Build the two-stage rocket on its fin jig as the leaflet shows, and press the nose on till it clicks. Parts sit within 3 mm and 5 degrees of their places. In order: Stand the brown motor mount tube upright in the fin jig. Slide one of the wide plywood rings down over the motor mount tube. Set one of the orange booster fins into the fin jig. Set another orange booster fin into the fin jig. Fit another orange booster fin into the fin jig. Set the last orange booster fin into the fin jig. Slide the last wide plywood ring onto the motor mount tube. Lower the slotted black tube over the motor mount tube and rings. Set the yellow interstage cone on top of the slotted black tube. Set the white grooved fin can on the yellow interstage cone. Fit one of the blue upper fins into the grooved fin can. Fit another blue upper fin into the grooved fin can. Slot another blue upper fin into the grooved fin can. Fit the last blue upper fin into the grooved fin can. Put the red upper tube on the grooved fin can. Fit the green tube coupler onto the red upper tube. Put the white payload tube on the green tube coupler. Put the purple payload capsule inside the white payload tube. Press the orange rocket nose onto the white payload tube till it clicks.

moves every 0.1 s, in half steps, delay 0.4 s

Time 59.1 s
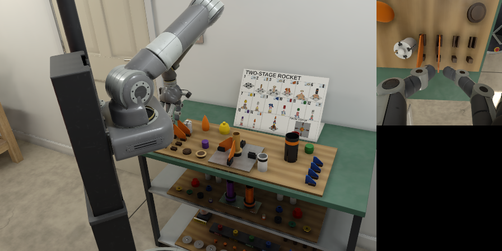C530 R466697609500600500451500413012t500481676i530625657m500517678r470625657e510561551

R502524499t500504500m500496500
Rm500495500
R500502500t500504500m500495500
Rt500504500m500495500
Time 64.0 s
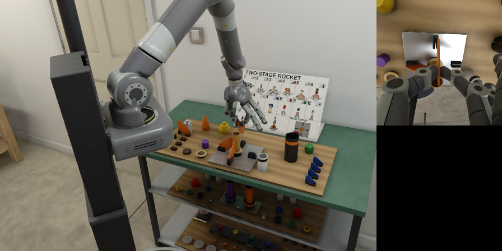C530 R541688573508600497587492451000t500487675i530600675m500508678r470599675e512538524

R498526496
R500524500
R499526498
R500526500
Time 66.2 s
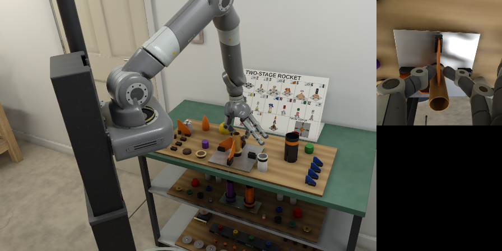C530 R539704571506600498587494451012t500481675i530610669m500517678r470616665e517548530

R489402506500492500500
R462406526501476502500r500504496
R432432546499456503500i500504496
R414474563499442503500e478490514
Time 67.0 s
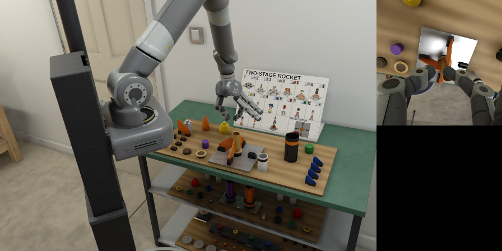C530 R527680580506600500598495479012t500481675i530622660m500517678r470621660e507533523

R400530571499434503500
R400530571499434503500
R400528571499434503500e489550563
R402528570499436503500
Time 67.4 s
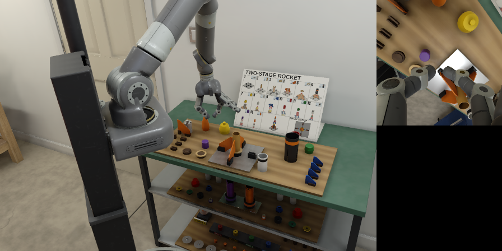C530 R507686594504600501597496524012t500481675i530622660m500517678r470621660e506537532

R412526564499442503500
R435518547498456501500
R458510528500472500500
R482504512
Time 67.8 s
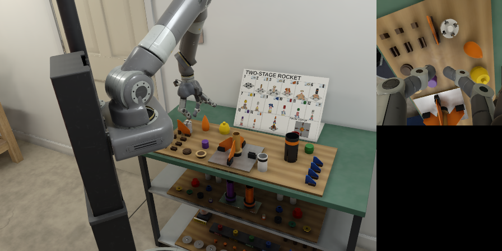C530 R482693612501600501568499573012t500481675i530622660m500517678r470621660e502550550

hold
R502500499501500502500
hold
hold
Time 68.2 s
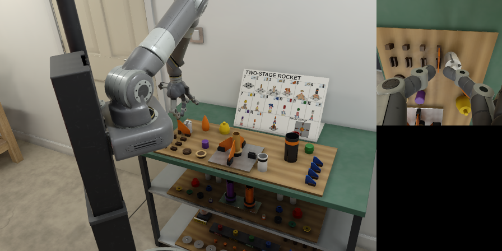C530 R472696620501600500549500587012t500481675i530622660m500517678r470621660e499555557

R500510500
R500522500
R502534499
R501542497
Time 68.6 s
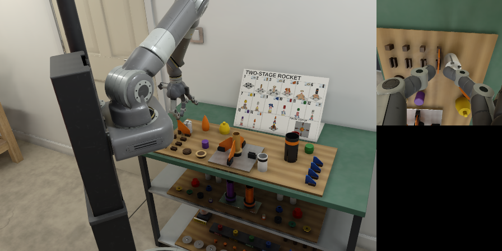C530 R472697620500600500549500587012t500481675i530622660m500517678r470621660e499555557

R501536497
R500524500t500503501i500503497m500495500r500503497
Rt500504501
R500502500t500504500m500495500
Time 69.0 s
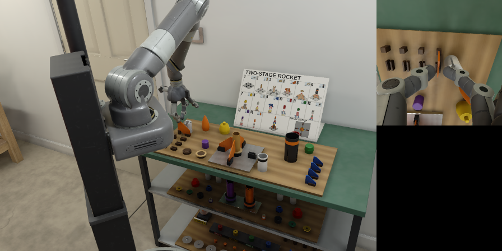C530 R472704619500600500549500587012t500481675i530622660m500517678r470621660e499560560

Rt500506500m500494500
Rt500506500m500494500
hold
Rt500502499i500503497m500495498
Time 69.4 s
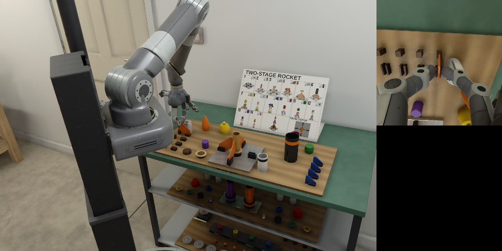C530 R472707620500600500549500587005t500484676i530621660m500513678r470621661e499562561

Rt500505497i500501499m500490495r500501499
Rt500508495i500496503m500484492r500497503
Rt500509495i500493505r500493505
R499498498t500510496i500493505m500485493r500493506
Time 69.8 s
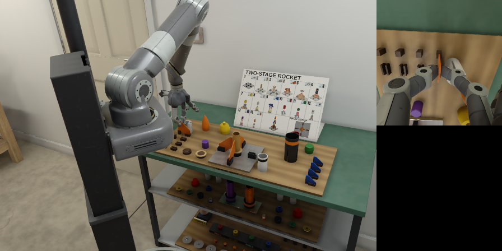C530 R472707620500600500549500587000t500487677i530621661m500510679r470620661e499562561

R499484498i500496503r500492505
R504464498r500492505e506478483
R516438487i500501499r500492505e512456464
R530422472502500499500r500492505e517440447
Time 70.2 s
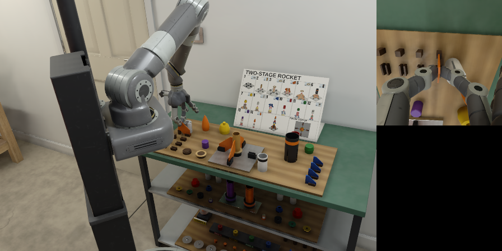C530 R472707619500600500549500587000t500488675i530609669m500509678r470614666e499562561

R556432453r500492504
R578452434502500499500
R589464426502500499500
R591466425i500504497r500495502
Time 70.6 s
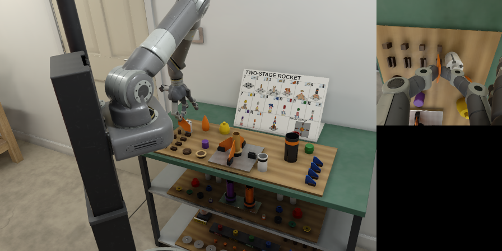C530 R476694617500600501549499587000t500488676i530606672m500509678r470604672e501552554

R589466426501500497500
R589466426501500497500e524466414
R589466426502500499500
R589464426502500499500
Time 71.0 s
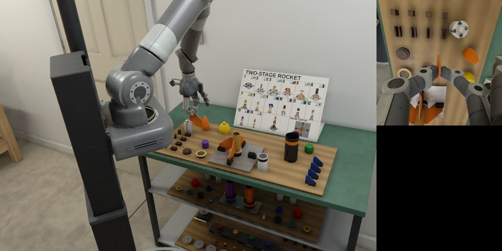C530 R494685601501600503549497587000t500488676i530603673m500509678r470598675e507541536

R589464426501500497500
R588466427501500497500
R590466428e507484417
R591470425502502499500e506490419
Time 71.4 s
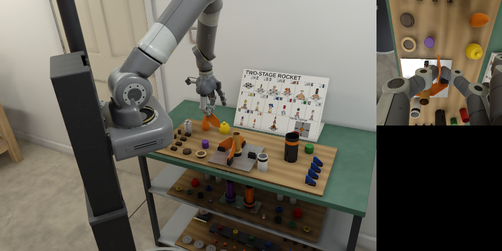C530 R511678587503600505549494587000t500488676i530602674m500509678r470595676e510535521

R588490427e511500432
R578516434501500497500e521514452
R551556460501500497500
R523586483
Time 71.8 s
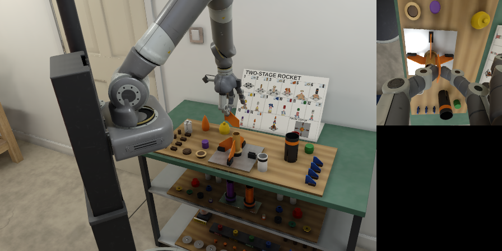C530 R533670568504600507549492587000t500488676i530602674m500509678r470595676e511529498

R505576497
R501548502
R498522501
hold
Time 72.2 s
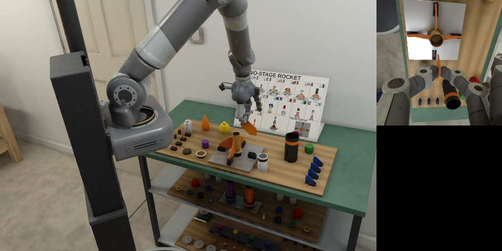C530 R545680558505600508549491587000t500488676i530602674m500509678r470595676e519536494

hold
hold
R496512502
R493526504498500501500
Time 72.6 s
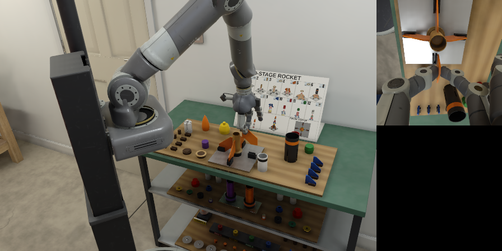C530 R545687558505600508549491587000t500488676i530602674m500509678r470595676e521539497

R489540506495502503500
R488546507
R490540503498500501500
R497526499
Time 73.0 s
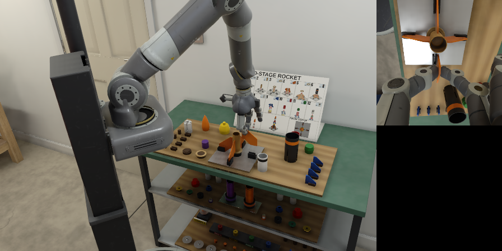C530 R544690559505600507549491587000t500488676i530602674m500509678r470595676e522541499

R500522500e512518505
R500524500
R500526500
R500522500
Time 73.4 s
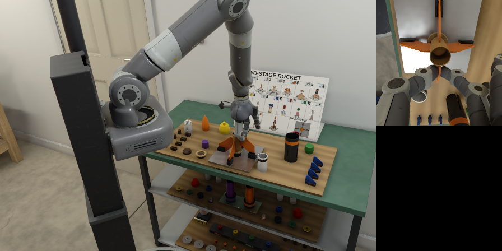C530 R543698559504600505550494587000t500488676i530602674m500509678r470595676e525546505

R500512500
hold
hold
hold
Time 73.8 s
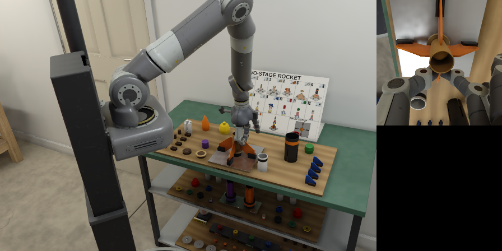C530 R543703559504600505550494587000t500488676i530602674m500509678r470595676e528550506

Rt500507497i500505497m500488495
Rt500502499i500502499m500496498
Rt500499500i500501500m500501500
Rt500498500i500499500m500502500
Rt500497500m500503500
Rt500496500m500504500
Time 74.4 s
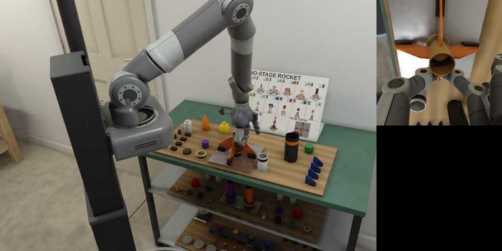C530 R543704559504600505550494587000t500488676i530602674m500509678r470595676e528550507

Rt500494500i500512493m500506500r500514493
Rt500496500i500516489r500520489
Ri500513491r500522486
Rr500516489
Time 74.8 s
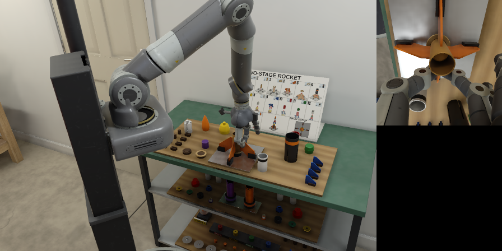C530 R543704559504600505550494587003t500485676i530601674m500512678r470595676e528550507

R500498500t500497500i500513490m500503500r500511491
R500484500i500511491r500506495
R500464500r500502498
R497434499r500505496
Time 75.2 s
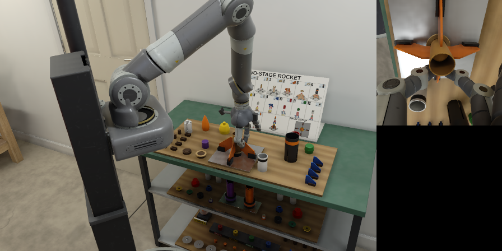C530 R543704559504600505550494587013t500481676i530613667m500517678r470615665e528550507

R491410500500490500500t500499500
R471418505498458501500i500501499r500503497
R450446509498424501500t500496500m500503500e486478462
R437488514498404501500t500488500m500512500
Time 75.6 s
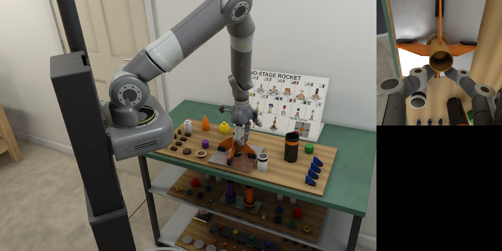C530 R543698559504600505550494587018t500479676i530624658m500520678r470621661e525544503

R433524514496394502500t500480500m500520500
R428544514496392502500t500481500m500519500
R430550513498394501500
R427552513500394500500e522540540
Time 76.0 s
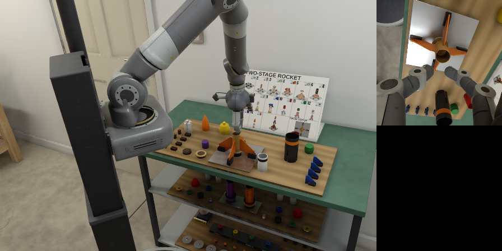C530 R535683561502600506512494599022t500476676i530624658m500521678r470624657e520538496

R430550513499394498500i500502498e517540548
R430550513499394498500e511538558
R430550513499394498500e504536566
R433548514499400498500e497532570
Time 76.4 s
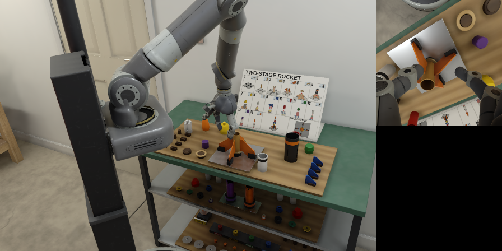C530 R519693564498600504435496576060t500457676i530623658m500541679r470624657e526546504

R438542511499410498500e492530568
R455530509500434500500
R472518504500460500500
R489508501502482499500
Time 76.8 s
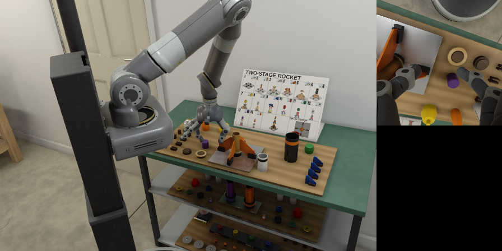C530 R506703566497600501401497515063t500456676i530623659m500542679r470624657e527552514

R496502500
R500500500500500500500
hold
hold
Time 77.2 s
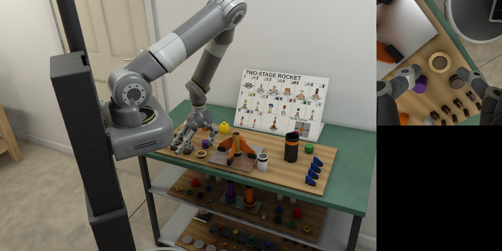C530 R495710569498600499408498461063t500456676i530623659m500542679r470624657e525557526

R500510500
R502522499
R502534499
R500538500
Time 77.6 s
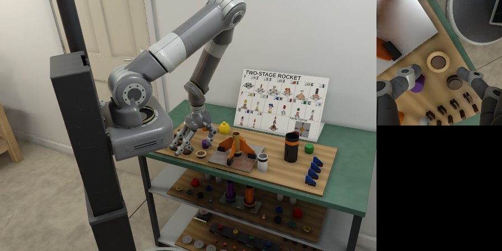C530 R495711569498600499408498461063t500456676i530623659m500542679r470624657e525557526

R500532500
R500522500t500504500i500502498m500495500
R500512500t500505500
Rt500505500m500494500
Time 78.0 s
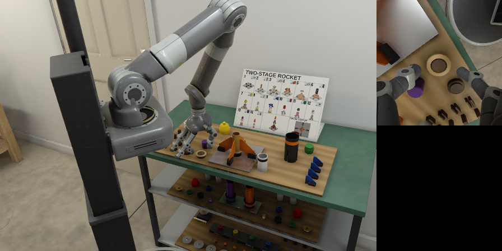C530 R495715569498600499408498461063t500456676i530623659m500542679r470624657e526561528

Rt500505500m500494500
Rt500505500m500494500
Rt500506500m500494500
Rt500506500m500494500
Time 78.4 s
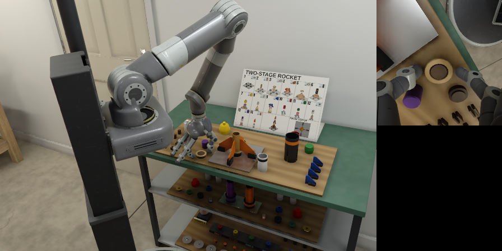C530 R495720569498600499408498461057t500458676i530622659m500538679r470624657e527566530

Rt500502500m500496499
Rt500505498i500501499m500492497r500497503
Rt500508498i500496503m500487496r500493506
R500498500i500492506r500493506
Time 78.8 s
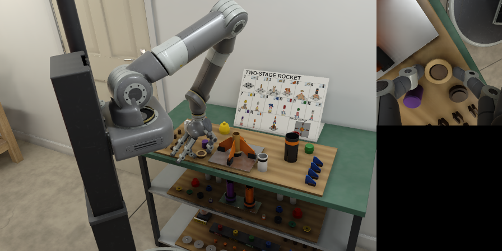C530 R495720569498600499408498461048t500462676i530622659m500533679r470624657e527565530

R500486500t500509498i500492506m500487497r500492506
R500468500i500495504r500492506
R500438500i500499501r500492506e490448469
R506412499r500492505e485430451
R527400494498502501500i500499500r500492505e482422434
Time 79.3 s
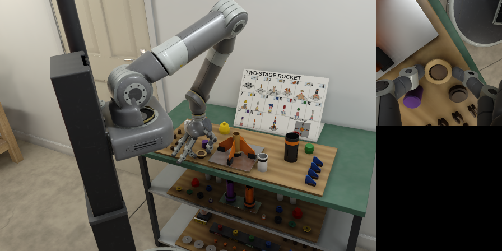C530 R495720569498600499408498461046t500462676i530612667m500532678r470618662e527564530

R549404494498506501500r500492505e486430421
R577424490501508502500r500492505
R598444487501510502500
R610458488498510501500
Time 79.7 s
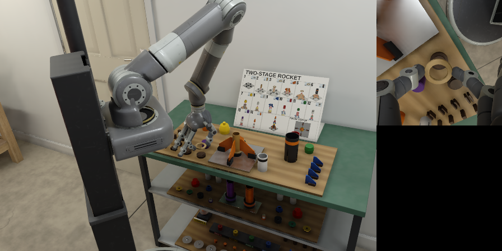C530 R497705569498600499408498461046t500463676i530609670m500532678r470608670e523550520

R611468487498510501500
R602484487500510500500
R586500490500508500500
R549518494500506500500
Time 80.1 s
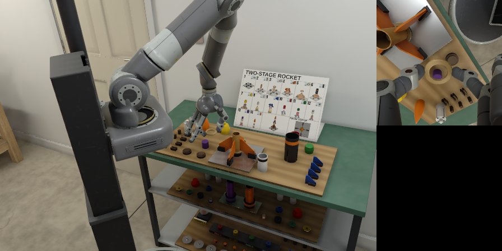C530 R514689566498600500406498467046t500463676i530602674m500532678r470600675e523543503

R518526499e515522503
R501520502e509514504
hold
R499500498
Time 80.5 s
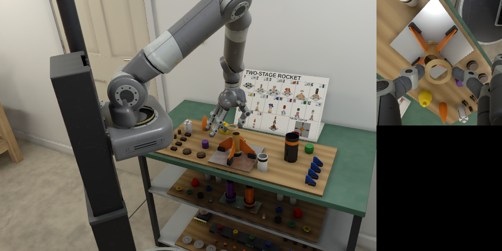C530 R534687563497600499404497473046t500463676i530602674m500532678r470599675e527546497

hold
hold
R499508498499500498500
R497516499
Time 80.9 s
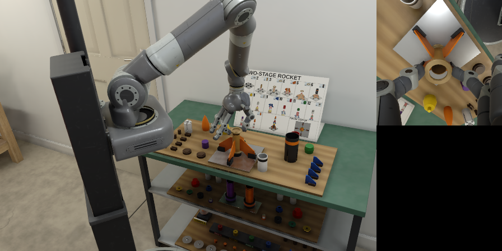C530 R535690564497600500404497474046t500463676i530602674m500532678r470599675e528548497

R497518499
R500518500
R500520500
R500524500
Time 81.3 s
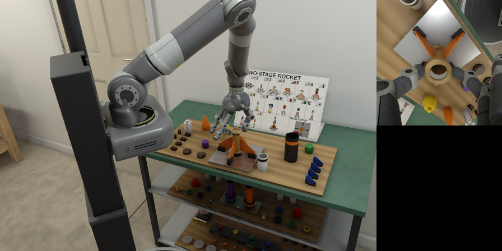C530 R535691563498600499404498474046t500463676i530602674m500532678r470599675e528549498

R500524500
R500518500
R500510500
hold
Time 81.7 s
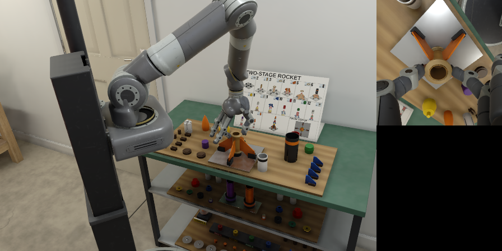C530 R535696563498600499404498474046t500463676i530602674m500532678r470599675e530552500

hold
hold
Rt500506499i500505497m500490498
Rt500502500i500502499m500497500
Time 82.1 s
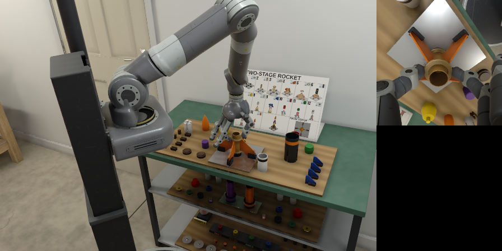C530 R535699563498600499404498474046t500463676i530602674m500532678r470599675e531554501

Rt500499500i500501500m500501500
Rt500498500i500499501m500502500
Rt500497500m500503500
Rt500496500m500504500
Rt500495500i500509494m500506500r500512492
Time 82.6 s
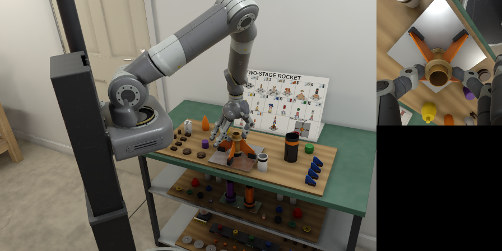C530 R535699563498600499404498474049t500462676i530603674m500533679r470599675e531553501

Rt500498500i500512492r500514491
Ri500518487r500515490
Ri500512491r500515489
R500496500t500497500i500509493m500503500r500512491
R500484500
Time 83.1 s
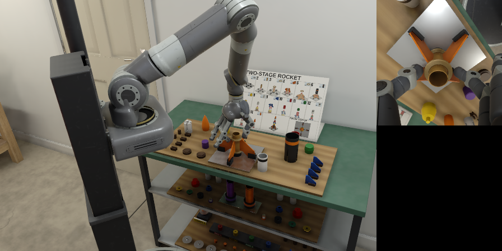C530 R535699563498600499404498474057t500458676i530604673m500538679r470605672e531554501

R502464499r500504497
R510434497500504500500i500512490
R526416493500512500500t500498500m500502500
R563438486500528500500i500509492r500501498e488476461
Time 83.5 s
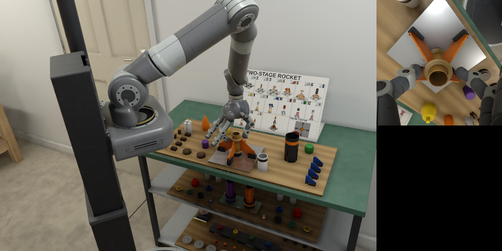C530 R535698563498600499404498474061t500457676i530614666m500541678r470622659e530553501

R599472480500544500500i500503497r500502498e509508466
R620498477500554500500r500503497e520526478
R622510476499556498500i500502498r500503497e523534487
R619514476501554497500r500504496
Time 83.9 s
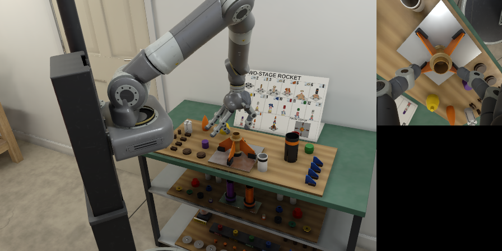C530 R539684562499600500402498480065t500455676i530623658m500543678r470623659e526544494

R617516477501554497500i500504496
R615514476499552498500
R605512479499546498500
R575508486501534497500
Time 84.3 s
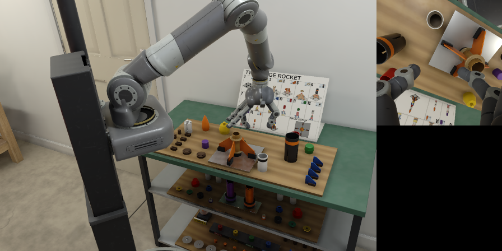C530 R561683558498600500401498515067t500454676i530622660m500544678r470622660e529550491

R547506490500522496500
R520502496
R506500499499502498500
hold
